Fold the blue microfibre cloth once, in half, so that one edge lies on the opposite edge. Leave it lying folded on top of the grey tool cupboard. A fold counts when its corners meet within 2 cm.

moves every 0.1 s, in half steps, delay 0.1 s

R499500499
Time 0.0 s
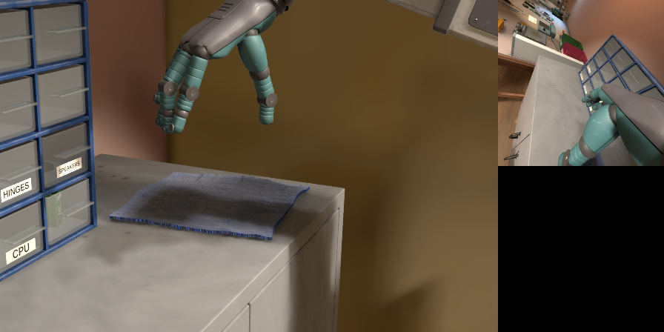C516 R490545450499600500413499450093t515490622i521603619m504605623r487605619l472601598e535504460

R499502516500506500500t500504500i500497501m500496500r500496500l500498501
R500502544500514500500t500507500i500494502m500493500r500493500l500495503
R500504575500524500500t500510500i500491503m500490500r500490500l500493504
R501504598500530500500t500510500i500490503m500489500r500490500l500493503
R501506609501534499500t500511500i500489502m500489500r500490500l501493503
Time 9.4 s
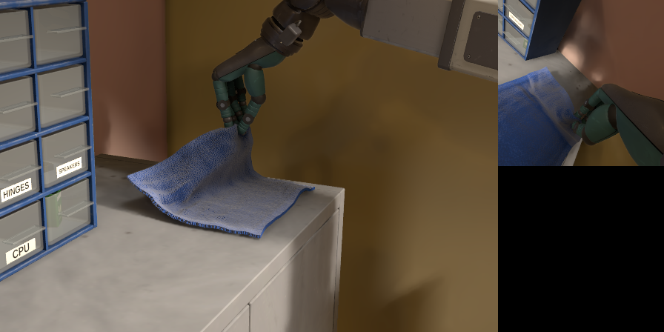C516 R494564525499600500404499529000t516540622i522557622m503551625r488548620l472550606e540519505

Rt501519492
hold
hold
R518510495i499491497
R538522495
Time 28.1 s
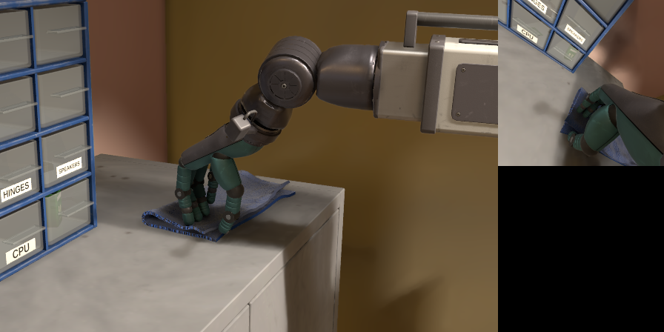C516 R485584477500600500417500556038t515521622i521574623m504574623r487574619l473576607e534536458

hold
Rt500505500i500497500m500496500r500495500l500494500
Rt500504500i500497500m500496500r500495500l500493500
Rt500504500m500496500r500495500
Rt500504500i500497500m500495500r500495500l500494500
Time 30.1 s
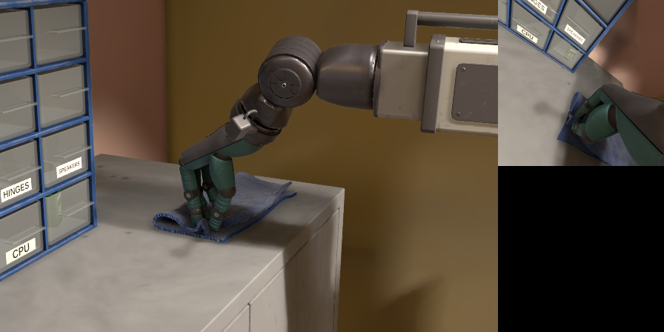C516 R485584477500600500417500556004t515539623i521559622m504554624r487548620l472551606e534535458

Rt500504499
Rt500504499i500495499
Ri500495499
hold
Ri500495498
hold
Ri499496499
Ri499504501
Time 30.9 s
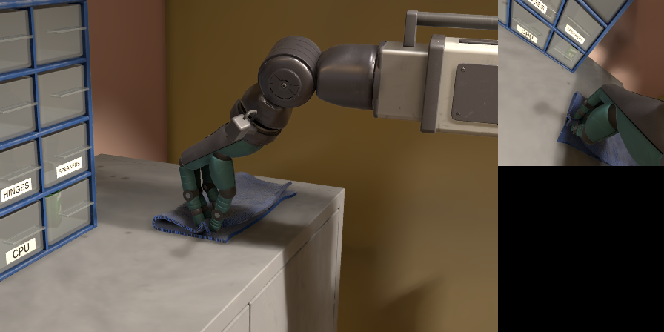C516 R485584477500600500417500556003t515537624i522555621m504554624r487548620l472550606e534535458

hold
Ri499500500
Ri500496499
hold
Ri500496499
Ri500495498
hold
Ri500497499
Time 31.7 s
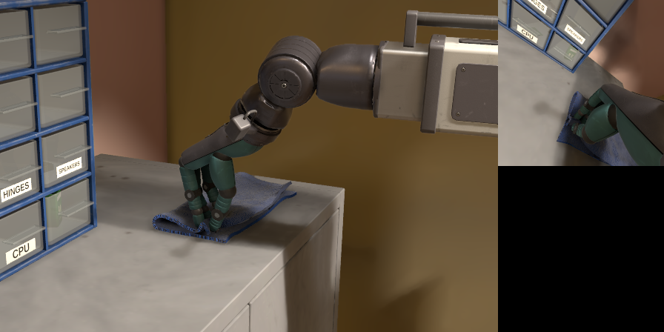C516 R485584477500600500417500556003t515538623i521556621m504554624r487548620l472550606e534535458

Ri500504501
hold
hold
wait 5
Rt501509497i500503501m500497499r500505500l500505501
Rt502516494i499499500m500495498
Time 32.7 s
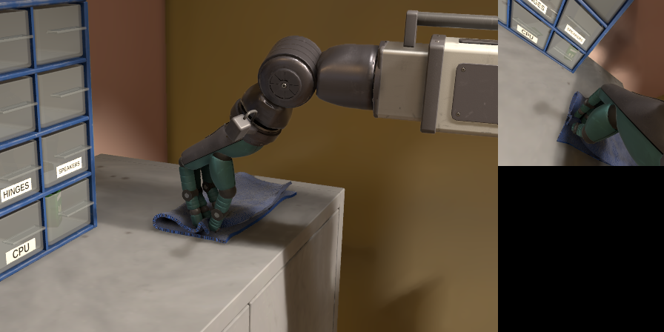C516 R485584477500600500417500556004t515538623i521559622m504554624r487548620l472550606e534535458

Rt502522491i499495499m500493497
Rt502521490i499493498m501492496r500501500l501500500
Rt502521490i500493498m501491496r500499500
Rl500499500
Rt502520491
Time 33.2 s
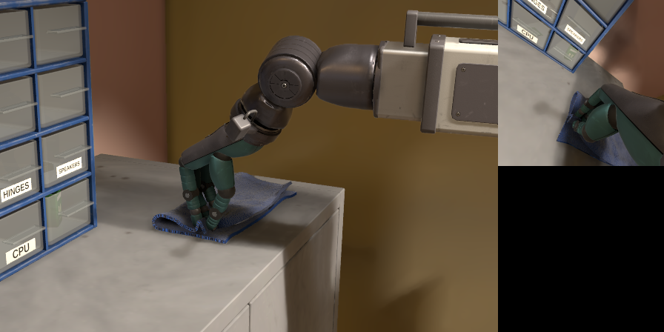C516 R485584477500600500417500556000t516542622i521560622m504555624r487552620l473554607e534535458

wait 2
R499484499
R499468499
R499462499
R497464500
R497476500
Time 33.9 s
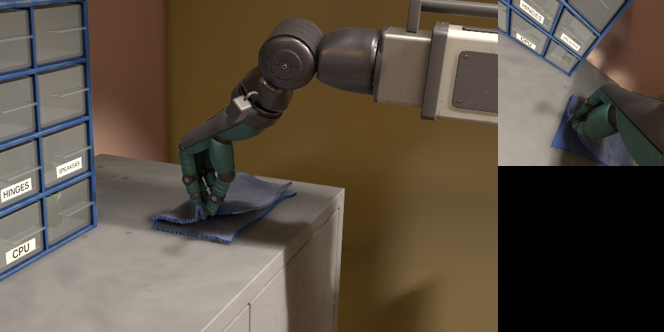C516 R485578477500600500417500556000t516543622i521560622m504555624r487552620l472554607e534531458

R499490499
hold
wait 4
R497502500
hold
hold
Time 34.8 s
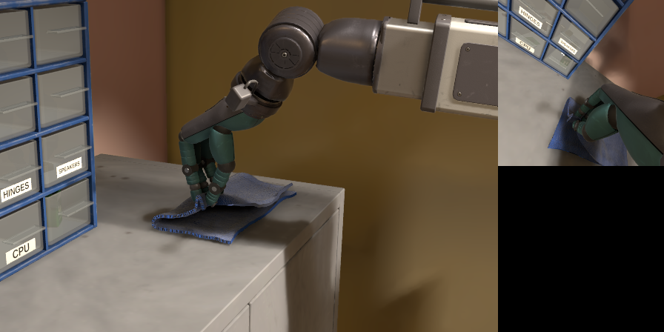C516 R485576477500600500417500556000t516543622i521560622m504555624r487552620l472554607e534529458

hold
R511500494500492500500
R521500490500486500500
R517498491500488500500
R506500494
R500500497
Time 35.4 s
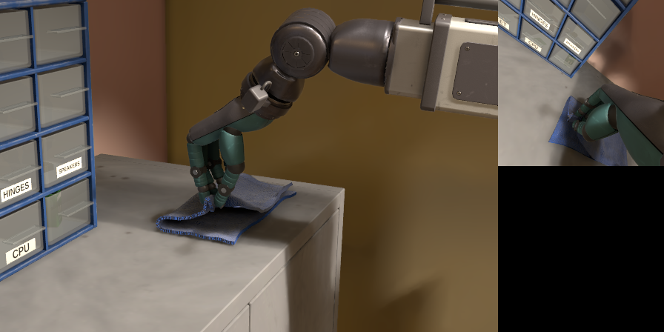C516 R488576476500600500414500551000t516543622i521560622m504555624r487552620l472554607e538529458

hold
hold
hold
R500492503500498500500
R502484507500496500500
R502482510500496500500
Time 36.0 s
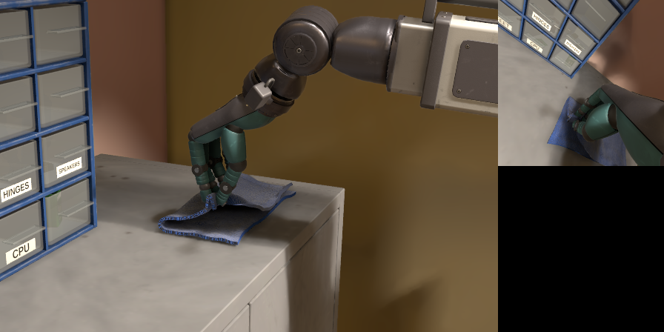C516 R488575476500600500413500549000t516543622i521560622m504555624r487552620l472554607e538528458

R500486508500496500500
R500490506
hold
hold
hold
R503514494498496496500
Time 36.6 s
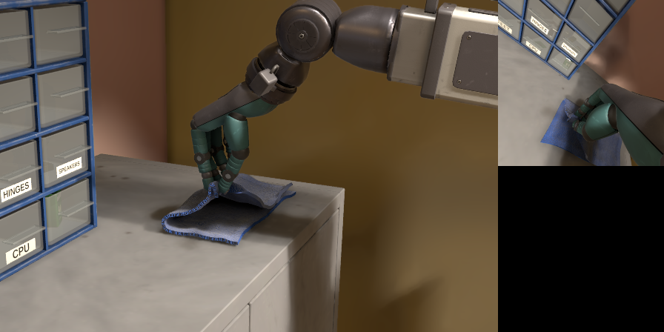C516 R489572478500600500412500547000t516543622i521560622m504555624r487552620l472554607e539526461

R507530490498492493500
R508538486497494494500
R507538487
R504532490
R501526493
